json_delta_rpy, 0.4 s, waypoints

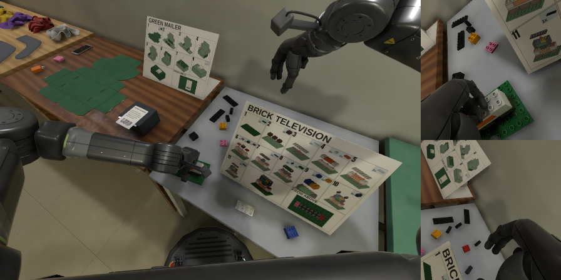R 458 -220 362, 0 1 -100, 100 0 0, 45, tips 15 17 124, 24 76 126, 7 77 125, -10 40 66, -22 39 59. L 363 45 56, -13 7 -99, -89 42 15, 26, tips 16 -17 106, 17 -74 105, 6 -44 74, -10 -40 66, -21 -39 60. Base. Camera 83 -8 634, 58 -4 -81, -7 -100 0

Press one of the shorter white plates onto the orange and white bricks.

{"right": {"position": {"x": 3.3, "y": 1.1, "z": -0.4}, "rotation": {"roll": -0.2, "pitch": 0.0, "yaw": -0.8}, "thumb": {"thumb_x": 0.1, "thumb_y": 0.1, "thumb_z": 0.0}, "index": {"index_x": 0.0, "index_y": 0.1, "index_z": 0.0}, "middle": {"middle_x": 0.0, "middle_y": 0.5, "middle_z": 0.0}, "ring": {"ring_x": 0.0, "ring_y": -0.1, "ring_z": 0.0}, "little": {"little_x": 0.3, "little_y": -0.1, "little_z": -0.6}}, "left": {"position": {"x": -2.0, "y": 0.7, "z": 16.2}, "rotation": {"roll": 0.6, "pitch": 2.0, "yaw": 0.2}, "grip": 0.30, "thumb": {"thumb_x": -0.1, "thumb_y": 0.0, "thumb_z": -0.1}, "index": {"index_x": -1.4, "index_y": -4.8, "index_z": 5.6}, "middle": {"middle_x": 0.0, "middle_y": 0.0, "middle_z": 0.1}, "little": {"little_x": 0.2, "little_y": 0.0, "little_z": 0.1}}, "base": {"forward": -0.1, "left": 0.2, "turn_left": 0.0}}
